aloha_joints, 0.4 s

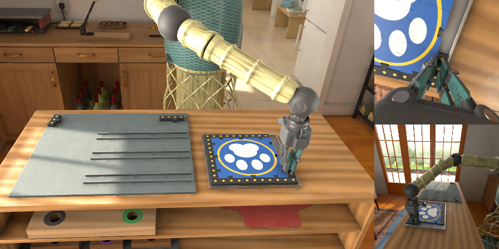R joints 97 -9 64 59 -70 -70 58, 818 279 43, 1 0 -100, -9 100 0, 12. Torso joints 682. Base. Camera 1680 -42 725, -85 -2 -53, -3 100 2
[1.685, -0.150, 1.112, 1.035, -1.221, -1.229, 1.012, 0.11, 0.682, 0.000, 0.000, 0.000]

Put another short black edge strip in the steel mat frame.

[1.661, -0.150, 1.121, 1.029, -1.247, -1.226, 1.016, 0.11, 0.683, 0.000, 0.000, 0.000]
